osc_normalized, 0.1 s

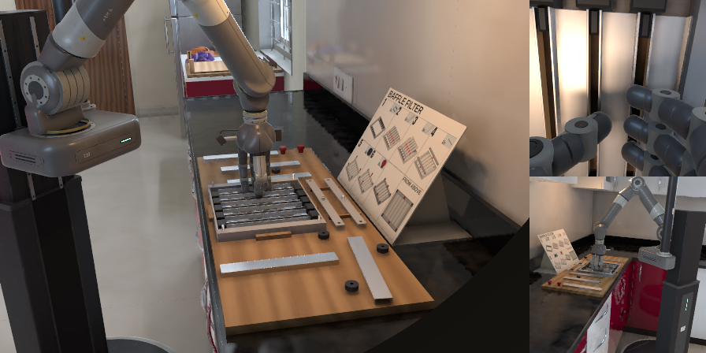R 416 292 55, 0 0 -100, -65 76 0, 11, tips 0 -18 176, 30 16 178, 0 16 178, -30 16 179. Base. Camera 1110 -828 586, -48 80 -36, 86 50 -3

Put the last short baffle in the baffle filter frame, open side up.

[0.000, 0.000, 0.000, 0.000, 0.000, 0.000, 0.80, 0.000, -0.016, 0.005, 0.000, 0.010, 0.002, 0.000, 0.010, 0.003, 0.000, 0.010, 0.003, 0.000, 0.000, 0.000]
